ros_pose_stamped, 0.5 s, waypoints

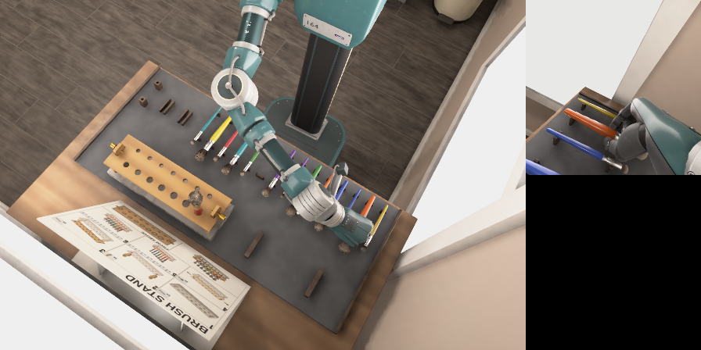R 461 324 40, -26 15 -95, 7 99 14, 5, tips 15 32 124, 16 60 125, 6 44 67, -10 40 59, -21 40 54. Base. Camera 857 191 1083, -36 -14 -92, -48 88 6
pose: {position: {x: 0.4608, y: 0.3237, z: 0.0395}, orientation: {x: -0.023, y: -0.988, z: -0.074, w: 0.132}}
gripper: {position: 0.0053}
thumb: {thumb_x: 0.0153, thumb_y: 0.0317, thumb_z: 0.1239}
index: {index_x: 0.0156, index_y: 0.0596, index_z: 0.1255}
middle: {middle_x: 0.0064, middle_y: 0.0443, middle_z: 0.0668}
ring: {ring_x: -0.0095, ring_y: 0.0405, ring_z: 0.0588}
little: {little_x: -0.0212, little_y: 0.0401, little_z: 0.0538}
base: {forward: 0.0000, left: 0.0000, turn_left: 0.000}

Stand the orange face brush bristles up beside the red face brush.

pose: {position: {x: 0.4689, y: 0.2753, z: 0.0893}, orientation: {x: -0.004, y: -0.995, z: -0.086, w: 0.050}}
gripper: {position: 0.0000}
thumb: {thumb_x: 0.0160, thumb_y: 0.0401, thumb_z: 0.1216}
index: {index_x: 0.0174, index_y: 0.0508, index_z: 0.1224}
middle: {middle_x: 0.0064, middle_y: 0.0444, middle_z: 0.0628}
ring: {ring_x: -0.0105, ring_y: 0.0419, ring_z: 0.0558}
little: {little_x: -0.0212, little_y: 0.0411, little_z: 0.0518}
base: {forward: 0.0001, left: 0.0002, turn_left: 0.000}
